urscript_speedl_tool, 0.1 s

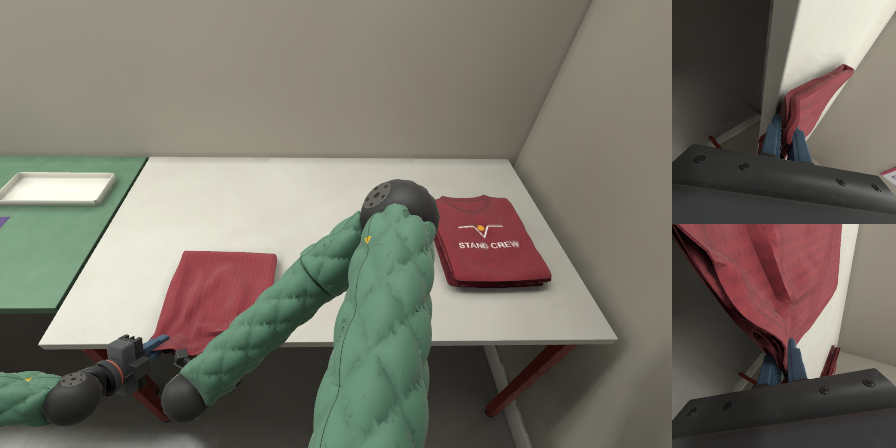R -188 799 382, 32 55 77, -2 -81 58, 9. L -392 800 376, 33 55 77, -1 -81 58, 10. Base. Camera 1625, 2 72 70, 100 -2 0

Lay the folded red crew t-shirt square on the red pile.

speedl(in_tool([-0.015, 0.072, -0.032, 0.22, 0.01, -0.07]), a=5) # right
rq_move(243) # right
speedl(in_tool([-0.015, 0.071, -0.034, 0.23, 0.00, -0.09]), a=5) # left
rq_move(243) # left
set_base([0.000, 0.000, 0.00])
